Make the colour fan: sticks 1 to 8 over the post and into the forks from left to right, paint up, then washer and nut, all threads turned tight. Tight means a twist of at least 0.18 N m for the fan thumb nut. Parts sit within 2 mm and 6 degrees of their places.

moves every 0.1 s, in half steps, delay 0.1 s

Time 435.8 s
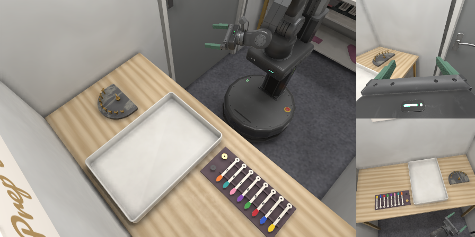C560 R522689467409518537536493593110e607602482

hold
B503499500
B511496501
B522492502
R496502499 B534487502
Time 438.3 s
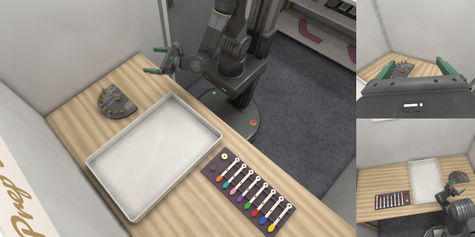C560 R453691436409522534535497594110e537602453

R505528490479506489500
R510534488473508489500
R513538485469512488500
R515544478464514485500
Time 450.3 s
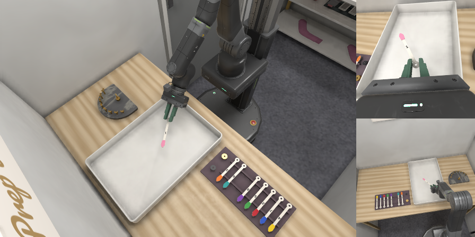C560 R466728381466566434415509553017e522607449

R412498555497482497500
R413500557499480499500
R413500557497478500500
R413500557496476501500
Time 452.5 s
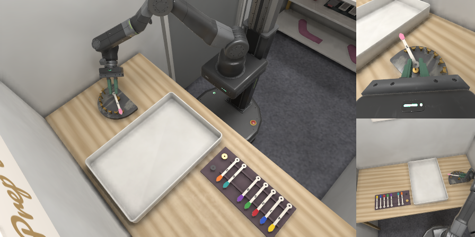C560 R400736424501563422400500499017e472638466

hold
hold
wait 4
R506498503
R508498506
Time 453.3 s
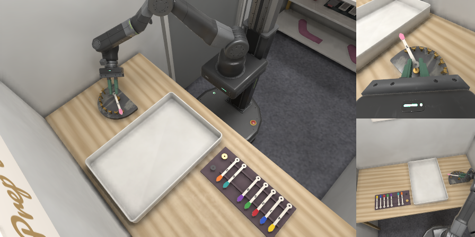C560 R400736424501563422400500499017e472638466

hold
R504498502
hold
hold
hold
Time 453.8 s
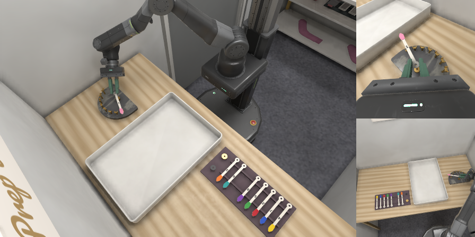C560 R401736425501563422400500499017e473637466

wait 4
R501502501
R501506501
R503508500
R503510500
R503510500
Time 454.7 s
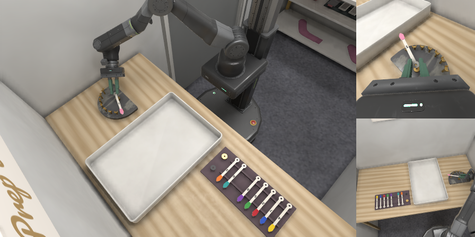C560 R401738425501563422400500499017e472638466

R503510500
R503508500
R503508500
R503510500
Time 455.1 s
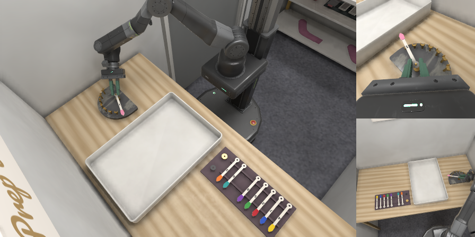C560 R401740425501563422400500499017e471640466

R503510500
R501510499
R503510500500498500500
R503510500
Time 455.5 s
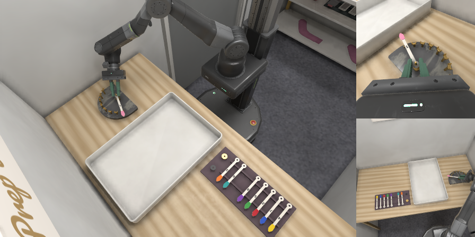C560 R401743425501563422400500499017e469641466

R503508500
R503508500
R503510500
R503510500
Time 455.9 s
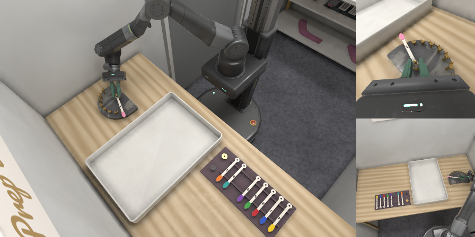C560 R401745425501563422400500499017e468643466

hold
R503500500
hold
hold
R503498500500500500511
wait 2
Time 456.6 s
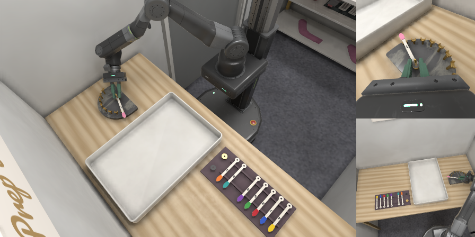C560 R401746425501563422400500499017e468643466

hold
hold
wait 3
R501466499
R506434497
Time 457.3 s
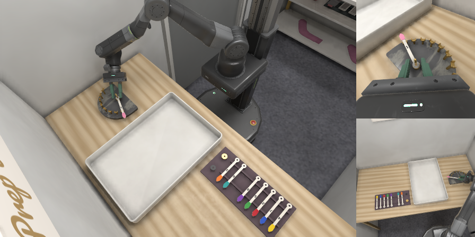C560 R401746425501563422400501499028e469642466

R522416488499502499500
R539420474499504496500
R561442457500508494500
R580468445500512494500
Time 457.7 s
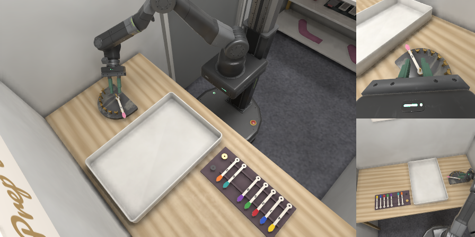C560 R407729421501563422400502501028e480630464

R588486439499518493500
R588492442500524494500
R588496442502526496500
R590498441503524497500
